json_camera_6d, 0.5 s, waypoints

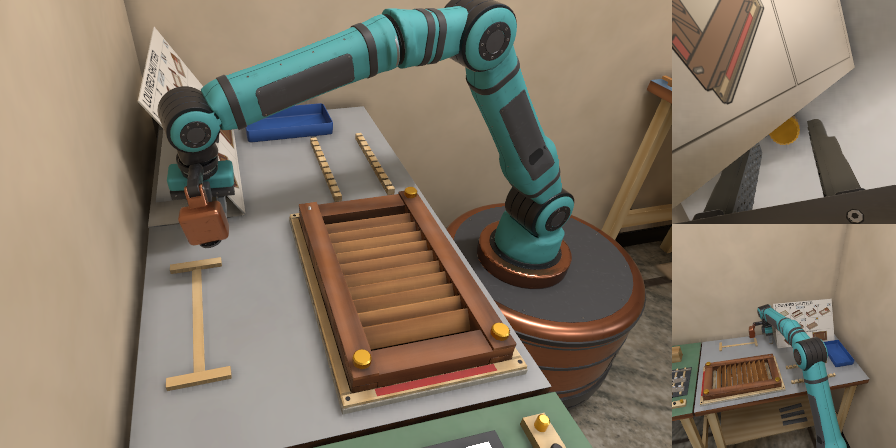R -244 -13 935, -3 69 72, 99 -9 13, 38. Camera 607, 2 -78 -62
{"arm": {"position": [-0.244, -0.013, 0.935], "rotation": [-0.152, -0.718, 0.679, 0.988, -0.086, 0.130], "gripper": 0.038}}

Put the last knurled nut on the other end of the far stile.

{"arm": {"position": [-0.244, -0.001, 0.947], "rotation": [-0.152, -0.718, 0.679, 0.988, -0.085, 0.130], "gripper": 0.038}}
